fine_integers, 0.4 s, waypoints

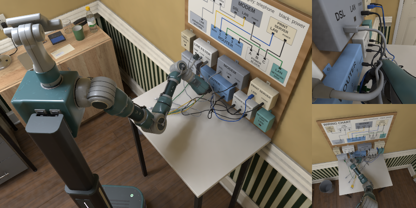R 437 -603 122, 42 -50 -76, -81 -59 -6, 1, tips 9 36 124, 16 59 126, 6 45 63, -10 43 56, -22 42 51. Base. Camera -626 -486 1248, 64 11 -76, 8 -99 -8
43711,-60328,12160,24140,-12594,9258,70,923,3646,12359,1647,5923,12605,622,4509,6271,-1035,4270,5592,-2179,4195,5065,0,0,0

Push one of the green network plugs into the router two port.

44276,-60228,12009,23056,-13140,9776,0,1706,5705,11618,1976,3588,11642,619,4517,6274,-1057,4301,5581,-2135,4193,5054,1,-1,-2
